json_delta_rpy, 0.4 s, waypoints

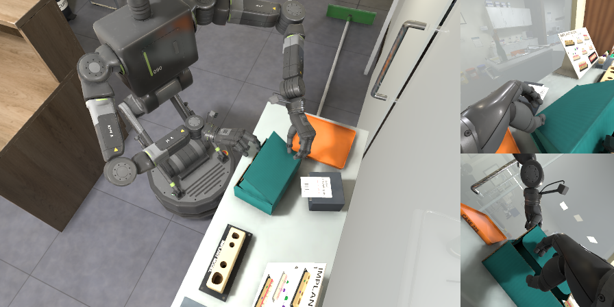R 453 53 98, 74 21 -64, 50 47 73, 49, tips 15 15 125, 23 79 125, 6 79 125, -10 41 66, -22 39 59. L 574 140 129, 18 -52 -84, -97 4 -23, 20, tips 15 -30 124, 24 -65 125, 7 -65 125, -10 -41 66, -22 -40 59. Base. Camera 900 -376 1135, -41 30 -86, 67 74 -5

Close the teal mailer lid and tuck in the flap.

{"right": {"position": {"x": 3.3, "y": 0.0, "z": -7.5}, "rotation": {"roll": 0.6, "pitch": -2.5, "yaw": 0.0}, "thumb": {"thumb_x": 0.0, "thumb_y": -0.1, "thumb_z": 0.0}, "index": {"index_x": 0.3, "index_y": 0.2, "index_z": -0.1}, "middle": {"middle_x": 0.1, "middle_y": 1.8, "middle_z": 0.8}, "ring": {"ring_x": 0.0, "ring_y": 0.0, "ring_z": 0.1}, "little": {"little_x": 0.4, "little_y": 0.0, "little_z": -0.7}}, "left": {"position": {"x": -1.3, "y": -1.3, "z": -3.5}, "grip": 0.25, "thumb": {"thumb_x": -0.9, "thumb_y": 4.0, "thumb_z": 0.6}, "index": {"index_x": 0.0, "index_y": -0.1, "index_z": 0.3}, "middle": {"middle_x": 0.0, "middle_y": 0.4, "middle_z": 0.1}, "ring": {"ring_x": 0.0, "ring_y": 0.0, "ring_z": -0.4}, "little": {"little_x": 0.2, "little_y": 0.0, "little_z": -0.3}}, "base": {"forward": 0.1, "left": 0.0, "turn_left": 0.0}}
